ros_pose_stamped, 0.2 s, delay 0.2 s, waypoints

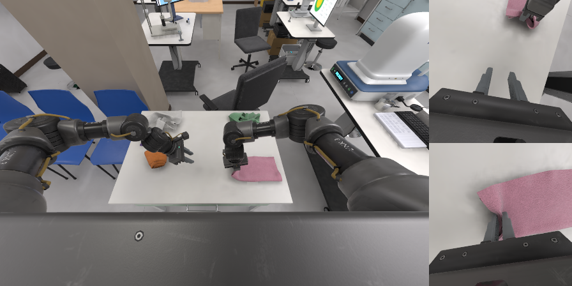R 417 -115 831, 7 -16 -98, 10 -98 17, 9. L 431 115 919, 8 -51 -86, -99 -16 0, 34. Base. Camera 120 0 1542, 53 0 -85, 0 -100 0
right_pose: {position: {x: 0.4174, y: -0.1148, z: 0.8314}, orientation: {x: 0.994, y: 0.054, z: 0.033, w: 0.084}}
right_gripper: {position: 0.0088}
left_pose: {position: {x: 0.4307, y: 0.1150, z: 0.9192}, orientation: {x: 0.733, y: -0.626, z: 0.202, w: 0.174}}
left_gripper: {position: 0.0342}
base: {forward: 0.0000, left: 0.0000, turn_left: 0.000}

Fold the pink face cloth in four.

right_pose: {position: {x: 0.4163, y: -0.1392, z: 0.8696}, orientation: {x: 0.998, y: 0.050, z: 0.030, w: 0.017}}
right_gripper: {position: 0.0053}
left_pose: {position: {x: 0.4313, y: 0.1145, z: 0.9193}, orientation: {x: 0.733, y: -0.626, z: 0.201, w: 0.174}}
base: {forward: 0.0002, left: 0.0000, turn_left: -0.001}
